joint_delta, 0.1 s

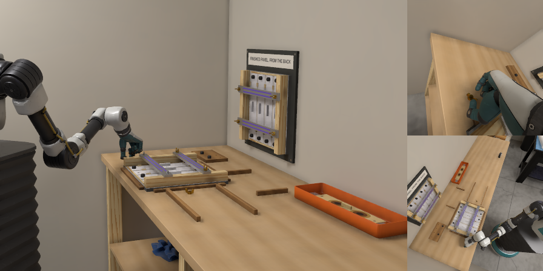R joints 33 0 83 -4 -77 5, 608 -237 18, 0 0 -100, 100 -9 0, 13, tips 18 27 107, 18 67 108, 6 43 74, -10 40 66, -22 39 59. Torso joints 356. Base. Camera -1306 -1205 509, 93 31 -18, 32 -95 1

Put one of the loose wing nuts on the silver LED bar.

R490501485501523501493t500505500i500495500m500500499r500500499l500500500 B500500500
